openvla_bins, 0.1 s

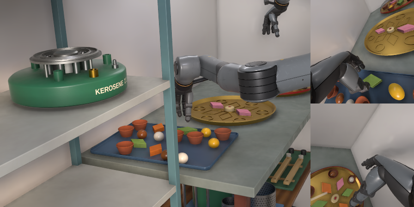R 537 -325 2088, 7 96 27, -18 -25 95, 96, tips 17 -13 122, 29 106 123, 6 107 125, -18 107 121. L 105 40 1587, 7 96 29, 22 27 -94, 44, tips 17 -16 124, 26 -77 125, 6 -77 124, -13 -40 66. Base. Camera 568, -7 -96 -29

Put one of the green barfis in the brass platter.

128 128 128 128 128 128 255 128 128 128 128 128 128 128 128 128 128 128 128 128 130 128 128 126 127 118 128 128 128 128 128 128 128 128 128 128 128 128 128 128 128
